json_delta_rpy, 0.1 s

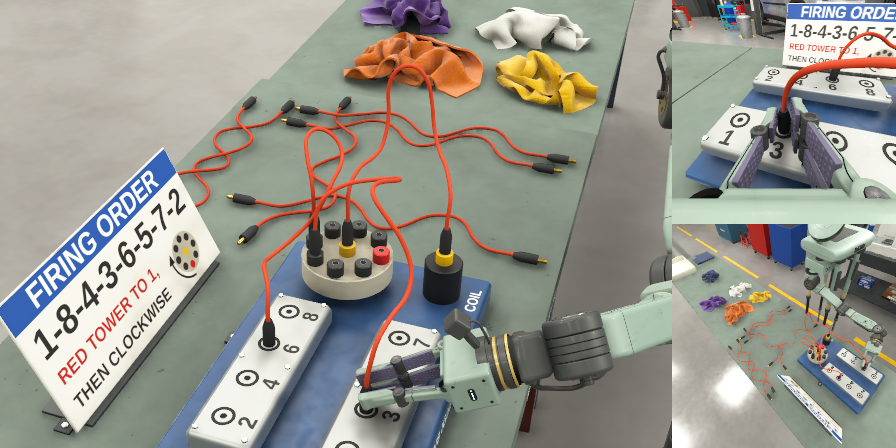R 479 744 108, 87 33 -36, 35 -94 -1, 16. Base. Camera 175 1500 911, 35 -75 -57, -90 -43 0

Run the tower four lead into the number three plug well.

{"arm": {"position": {"x": -0.4, "y": -0.2, "z": 0.0}, "rotation": {"roll": -0.1, "pitch": -0.1, "yaw": 0.0}, "grip": 0.22}}
